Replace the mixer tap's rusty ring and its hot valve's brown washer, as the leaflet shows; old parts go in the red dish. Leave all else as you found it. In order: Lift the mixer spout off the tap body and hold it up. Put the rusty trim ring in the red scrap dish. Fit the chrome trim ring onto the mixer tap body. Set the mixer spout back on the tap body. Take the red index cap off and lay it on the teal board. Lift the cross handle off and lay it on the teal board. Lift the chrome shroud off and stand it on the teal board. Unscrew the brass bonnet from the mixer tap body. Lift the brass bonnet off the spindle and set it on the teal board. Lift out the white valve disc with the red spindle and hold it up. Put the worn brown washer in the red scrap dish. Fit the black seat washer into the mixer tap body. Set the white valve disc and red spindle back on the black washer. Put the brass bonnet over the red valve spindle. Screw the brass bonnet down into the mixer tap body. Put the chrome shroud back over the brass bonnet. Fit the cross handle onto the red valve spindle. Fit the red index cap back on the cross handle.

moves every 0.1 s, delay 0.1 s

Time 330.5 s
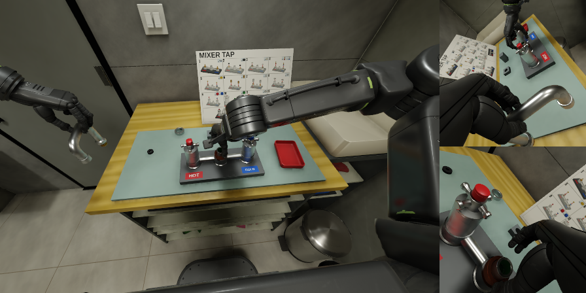C548 R500586328500600500462500593052t513507605i520572605m505572605r492534556l482533551e584526305 L411560320501600500407500463011t513474604i521451605m506450605r492464547l482465543e373537245 E494548

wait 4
R502500499 L503498500
R503500499
hold
hold
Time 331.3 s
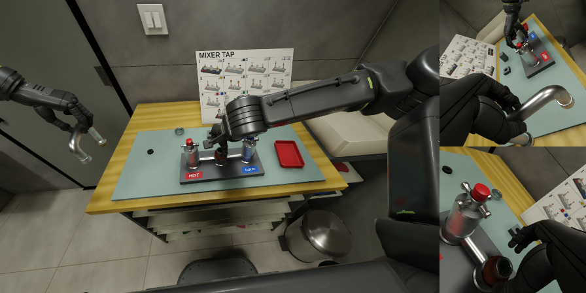C548 R500586328500600500462500593052t513507605i520572605m505572605r492534556l482533551e584526305 L411560321500600500407500463011t513474604i521451605m506450605r492464547l482465543e373537245 E494548

hold
hold
R501508499
R501516499501501501500
R501520499
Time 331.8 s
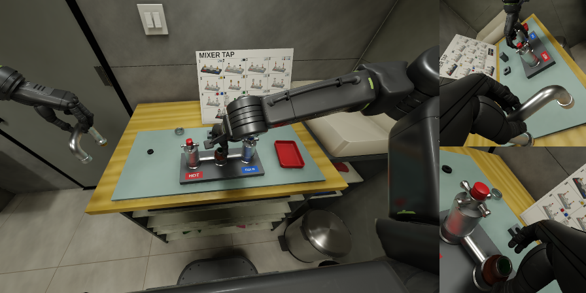C548 R500586328500600500462500593052t513507605i520572605m505572605r492534556l482533551e584526305 L411560321500600500407500463011t513474604i521451605m506450605r492464547l482465543e373537245 E494548

R501518499
R501511499500500500500
R501506499
hold
